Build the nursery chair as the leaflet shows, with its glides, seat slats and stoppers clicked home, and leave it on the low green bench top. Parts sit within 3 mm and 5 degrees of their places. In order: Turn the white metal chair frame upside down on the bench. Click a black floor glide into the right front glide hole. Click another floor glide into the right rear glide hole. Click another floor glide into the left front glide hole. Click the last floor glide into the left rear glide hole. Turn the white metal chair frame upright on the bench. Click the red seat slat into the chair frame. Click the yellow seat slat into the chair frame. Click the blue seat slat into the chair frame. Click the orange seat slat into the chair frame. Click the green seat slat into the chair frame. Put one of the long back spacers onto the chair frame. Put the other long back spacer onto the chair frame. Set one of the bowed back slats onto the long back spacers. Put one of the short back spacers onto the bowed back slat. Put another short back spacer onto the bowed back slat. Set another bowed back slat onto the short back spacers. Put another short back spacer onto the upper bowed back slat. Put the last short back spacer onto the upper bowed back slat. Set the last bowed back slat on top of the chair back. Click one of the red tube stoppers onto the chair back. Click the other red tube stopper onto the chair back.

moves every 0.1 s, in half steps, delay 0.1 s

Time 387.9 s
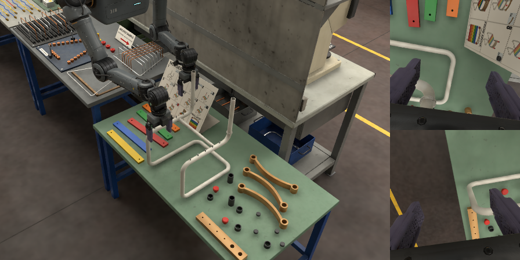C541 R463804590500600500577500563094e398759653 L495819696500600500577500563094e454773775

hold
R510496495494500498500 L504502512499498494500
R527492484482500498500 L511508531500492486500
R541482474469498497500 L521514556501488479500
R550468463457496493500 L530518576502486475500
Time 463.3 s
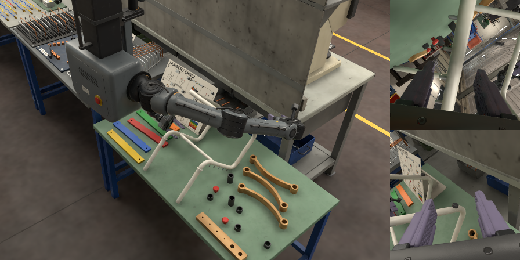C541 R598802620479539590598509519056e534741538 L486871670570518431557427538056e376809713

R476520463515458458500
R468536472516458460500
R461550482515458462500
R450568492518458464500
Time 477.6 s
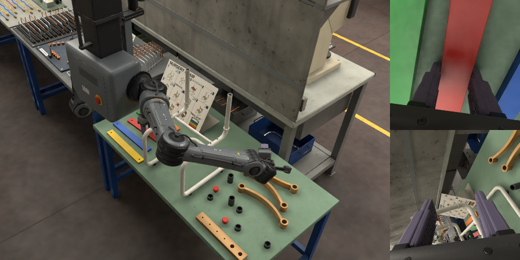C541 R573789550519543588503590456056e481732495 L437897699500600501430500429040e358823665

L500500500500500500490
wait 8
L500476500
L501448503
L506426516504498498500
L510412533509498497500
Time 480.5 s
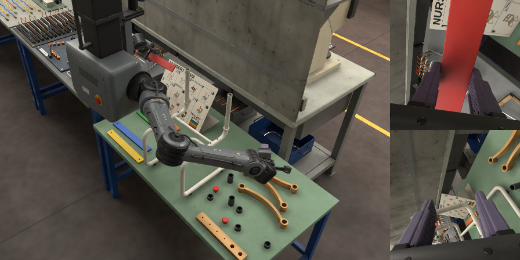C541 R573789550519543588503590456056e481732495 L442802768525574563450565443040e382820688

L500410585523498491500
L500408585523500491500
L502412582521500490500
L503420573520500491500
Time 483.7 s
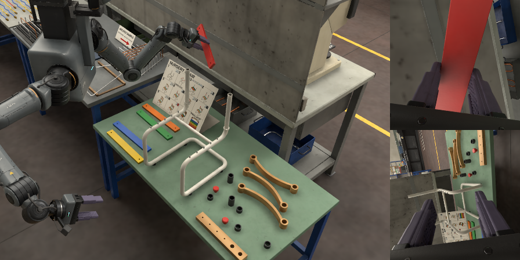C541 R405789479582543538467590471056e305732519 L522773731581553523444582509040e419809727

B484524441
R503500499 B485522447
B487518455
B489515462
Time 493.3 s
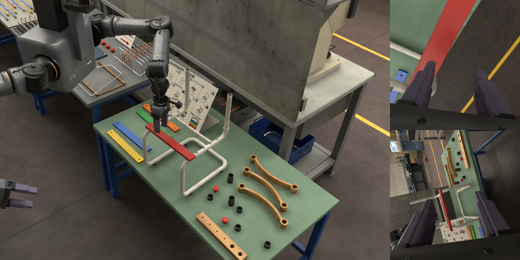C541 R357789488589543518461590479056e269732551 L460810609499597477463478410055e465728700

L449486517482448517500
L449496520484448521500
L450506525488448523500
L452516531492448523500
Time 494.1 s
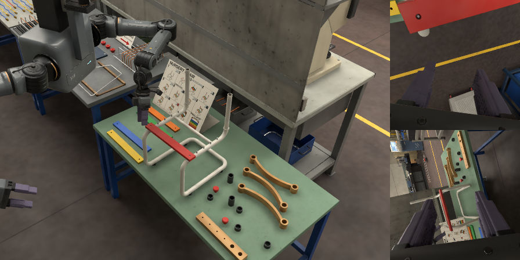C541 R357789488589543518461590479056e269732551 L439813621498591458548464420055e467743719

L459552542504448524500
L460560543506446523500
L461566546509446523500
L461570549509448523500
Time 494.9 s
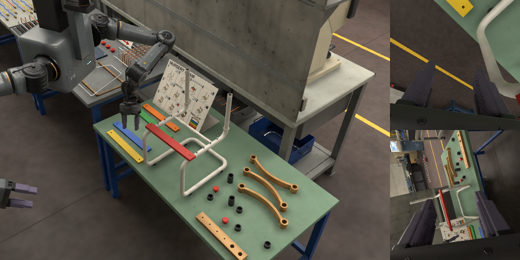C541 R357790488589543518461590479056e269732551 L422842642499595468598495482055e463765724

L470588554517448514500e479554503
L470592554519448512500e475558503
L470594554520446510500e472558503
L470596557519446507500e468558501
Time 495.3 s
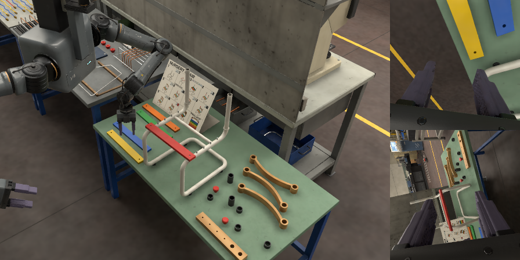C541 R357789488589543518461590479056e269732551 L415863654499598481597505524055e457778725

L472598558521448504500
L475594553521452504500
L480584542517460504500
L490566527509476501500
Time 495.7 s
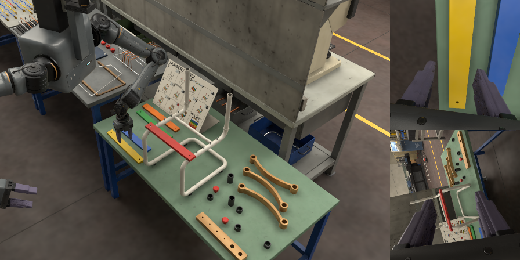C541 R357789488589543518461590479056e269732551 L409884666500600497581502559055e450790726

L497548512503492499500
L501526503501498498500e494506494
hold
hold
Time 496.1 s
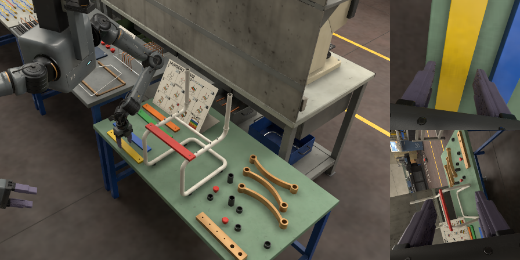C541 R357789488589543518461590479056e269732551 L408893668500600500576500565055e448793725

hold
L502508501
L500516500502502501500
L500520500
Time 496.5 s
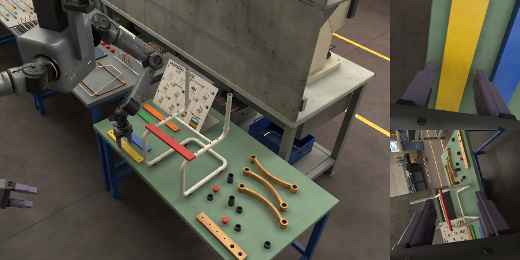C541 R357790488589543518461590479056e269732551 L408894668500600500576500565055e447793725

L500516500
L502510501
hold
L500500500
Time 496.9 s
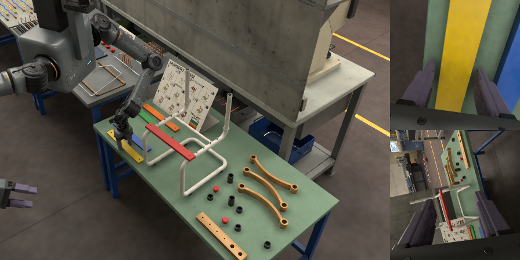C541 R357790488589543518461590479056e269732551 L408897668500600501577500564055e447794725

L500500500499500502460
L500500500499500502460
L500500500500500500460
hold
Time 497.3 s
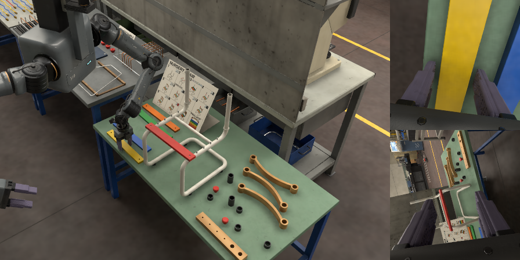C541 R357790488589543518461590479056e269732551 L408897668499600500577501564047e447794725

L500500500500500500460
hold
hold
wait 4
L500476500
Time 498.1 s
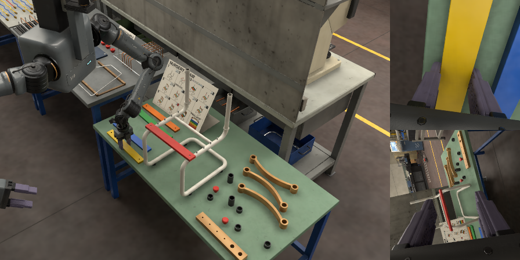C541 R357789488589543518461590479056e269732551 L408897668499600500577501564040e447794725

L501450498499502502500
L507430497495510508500e526464519
L512416496489520517500e534446536
L519408493481530526500e533434557
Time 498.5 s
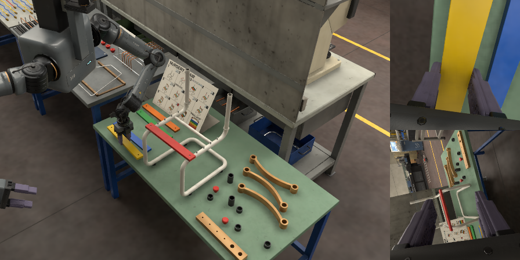C541 R357789488589543518461590479056e269732551 L409882668493600496581508558040e452786730

L521404490477536533500
L523400486472540532500
L525396483468542527500
L527394480464542522500
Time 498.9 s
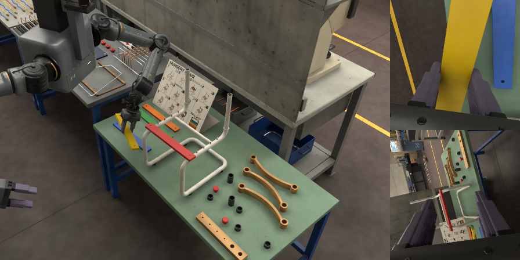C541 R357789488589543518461590479056e269732551 L414860665468593482589536527040e456772744

L530392479462540518500e505440544
L532392476460540515500e504442534
L534390472460540510500
L538390470459540505500
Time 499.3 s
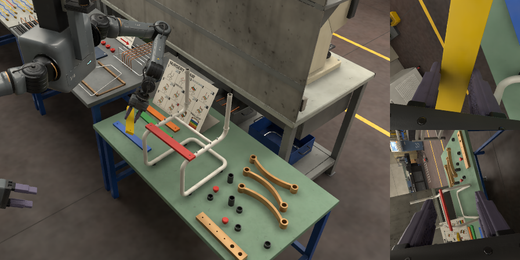C541 R357789488589543518461590479056e269732551 L421836660450581469587548486040e457759753

L541394469457540501500
L542398468458540495500
L545402467460540491500
L546410465461540487500e517454480
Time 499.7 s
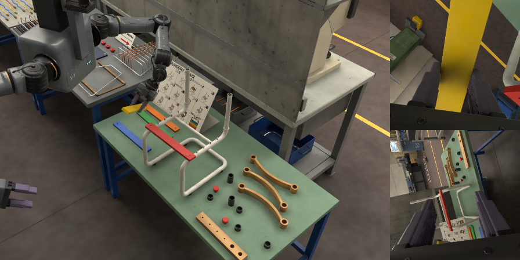C541 R357790488589543518461590479056e269732551 L431813653442572462577534447040e459751753

L550418463461540482500e520456472
L550428463466540478500e519460463
L552440464469540475500e520460458
L553452465471542472500e519454453
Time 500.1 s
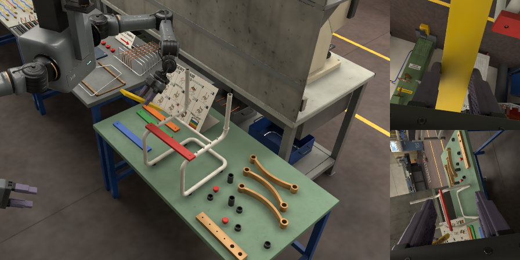C541 R357789488589543518461590479056e269732551 L442797645441571461559504419040e463741745

L553464465475544469500e516450441
L555476466478544467500e514450438
L557488467481542466500e510452440
L557502470486544467500e507454433
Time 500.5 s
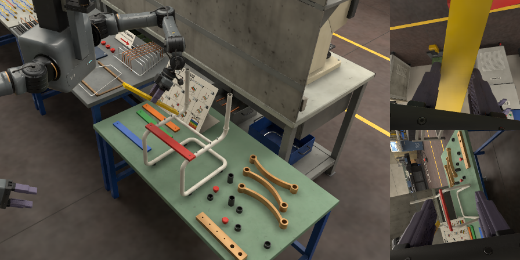C541 R357790488589543518461590479056e269732551 L454791638447578467527478406040e466730732

L557512470489544465500e502452427
L558524473493544462500
L558534476496544462500
L558544476498546463500
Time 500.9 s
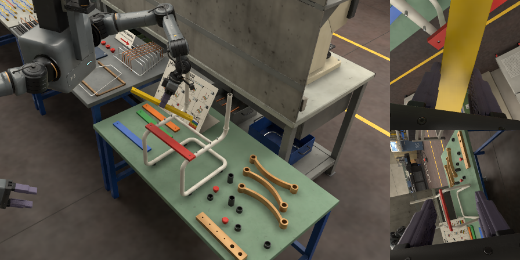C541 R357789488589543518461590479056e269732551 L467796632460589478486471405040e465721715

L560554477500546462500
L561564480505544463500
L561570482508544462500
L559574483508542465500
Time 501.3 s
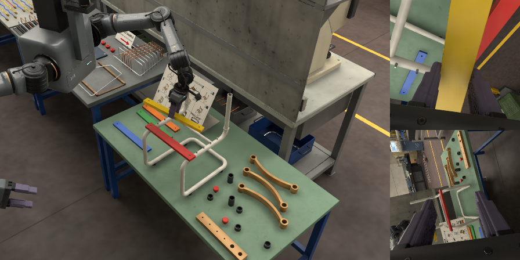C541 R357790488589543518461590479056e269732551 L481809627481598492448483417040e462719698

L552572486509538468500
L541558488507528474500
L529540492506520483500
L514522497504510491500
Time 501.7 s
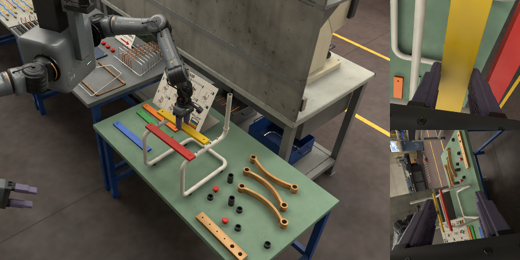C541 R357789488589543518461590479056e269732551 L490822624499600500428499431040e460723686

hold
hold
hold
L499512502
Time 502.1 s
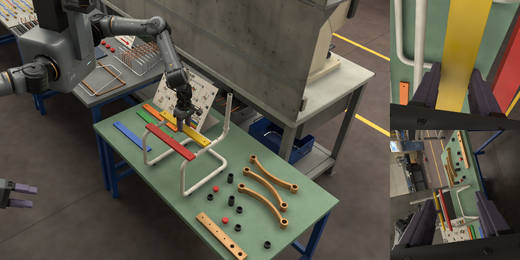C541 R357790488589543518461590479056e269732551 L490823624501600500427501431040e459723686

L499522502497500501500
L499524502
L499522502
L500520500
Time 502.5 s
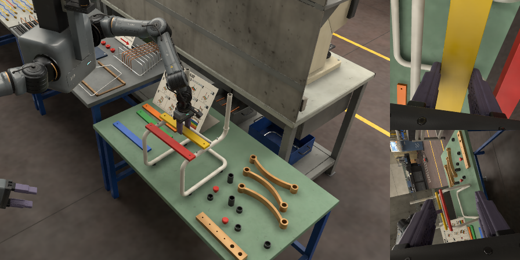C541 R357790488589543518461590479056e269732551 L490828624500600499427499431040e460726686

L500520500
L500520500
L500516500
L499516502
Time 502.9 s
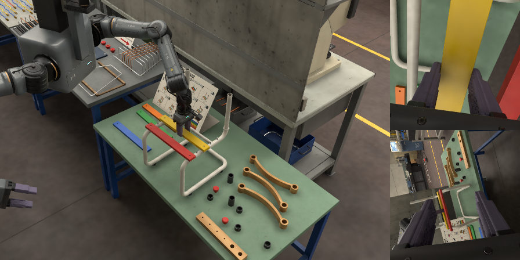C541 R357790488589543518461590479056e269732551 L490830624500600499427500431040e460728686

hold
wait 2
L499504502
L499496502
L500494500
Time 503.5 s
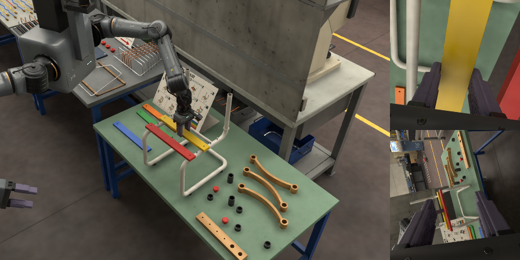C541 R357790488589543518461590479056e269732551 L490831624500600499427500431040e460728686

hold
hold
hold
L500494500502500501515
hold
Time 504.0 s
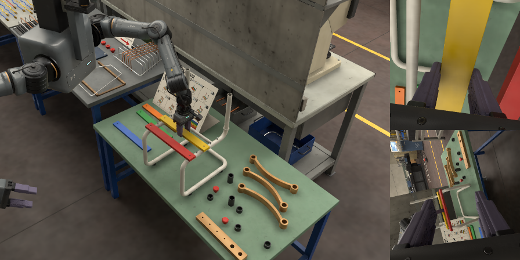C541 R357789488589543518461590479056e269732551 L490831624500600499427500431040e460729685

L500496500500500500500
L499496502
hold
hold
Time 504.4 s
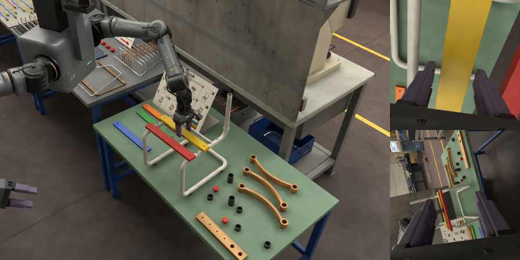C541 R357789488589543518461590479056e269732551 L490830624500600499427500431055e460728686

hold
hold
L500476500
L496452502499496502500
L480440509494480506500
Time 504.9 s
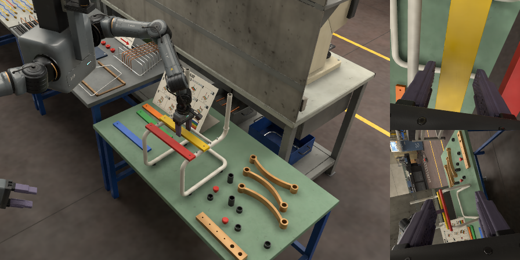C541 R357789488589543518461590479056e269732551 L490826624500600499428499431055e460725687

L460442517492464509500e514466566
L446450525490452512500e517476580
L439460528487444516500e518492587
L440472530489442517500
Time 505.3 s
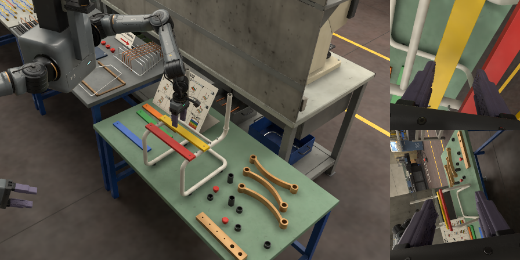C541 R357789488589543518461590479056e269732551 L480814628494599491451489413055e464720704

L441480533493442519500
L441490536495442518500
L442500539498442518500
L442508541500442519500
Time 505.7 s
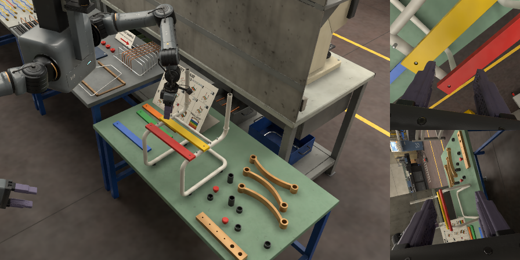C541 R357789488589543518461590479056e269732551 L467811636488598481496481402055e466724722

L444518543501442520500
L447526545504444519500e496528557
L446534546507442519500
L448542547508442517500
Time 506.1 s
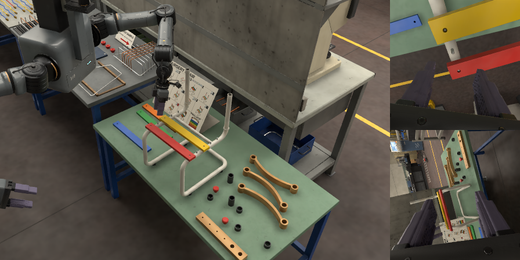C541 R357789488589543518461590479056e269732551 L455815646484596477541485410055e465731735

L450548549508442517500
L450554549509442515500
L451560550513442513500
L453566551514442511500e490538527
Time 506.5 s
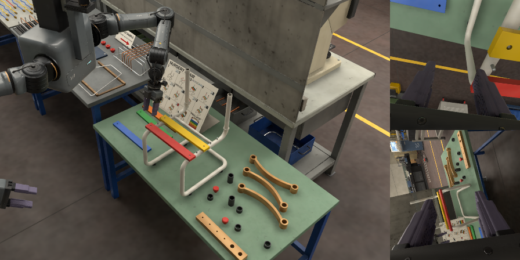C541 R357790488589543518461590479056e269732551 L446825655483596476574496432055e463738743

L454572549512442510500e488538526
L456576550513444509500
L456580550515442507500
L457584548516442505500
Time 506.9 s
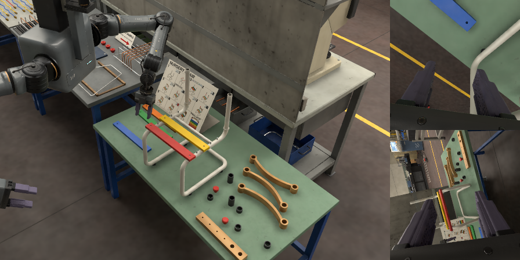C541 R357790488589543518461590479056e269732551 L434843668486597480597509476055e460751749

L457588548517442504500
L460590548518442502500e488556500
L459592545516442501500e487556494
L462594544517444496500
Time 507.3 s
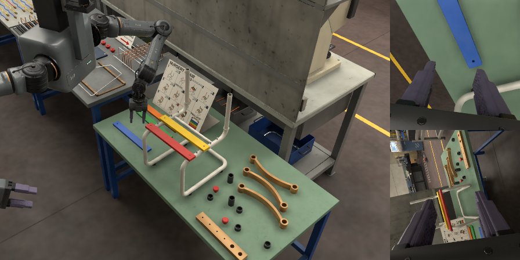C541 R357790488589543518461590479056e269732551 L425863678491599487597512522055e457764749

L462594544518444495500
L463590538516448494500
L469584533513456494500
L483568520508472495500e482542484
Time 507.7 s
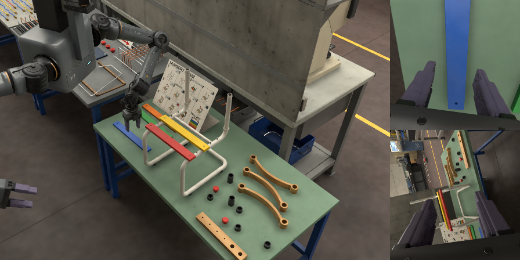C541 R357789488589543518461590479056e269732551 L417883687498600498580503560055e452778746

L495550508504488498500e491524485
L501526503
L500508500
hold
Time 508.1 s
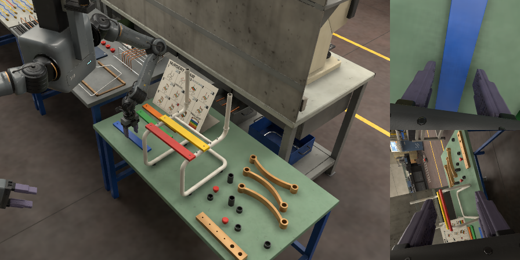C541 R357789488589543518461590479056e269732551 L415892689500600500574500568055e450782744

hold
L500508500
L501518498
L498520499
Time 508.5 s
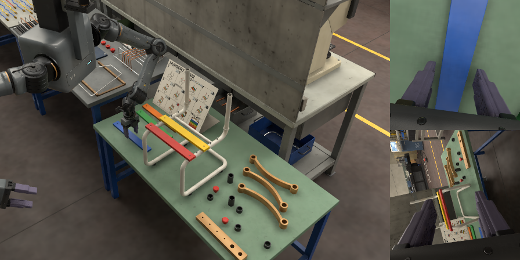C541 R357789488589543518461590479056e269732551 L415894689500600500574500567055e450783744

L501518498498500499500
L500510500
hold
L500500500
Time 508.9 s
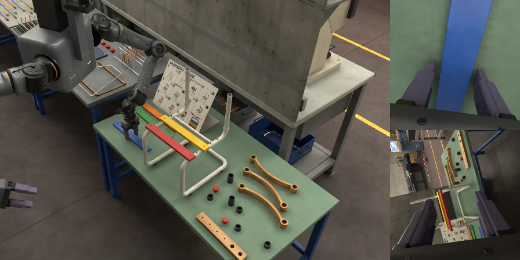C541 R357790488589543518461590479056e269732551 L415897689500600500574500567055e449784744

L501500498500500500460
L500500500500500500460
L500500500500500500460
L500500500500500500460
L500500500500500500460
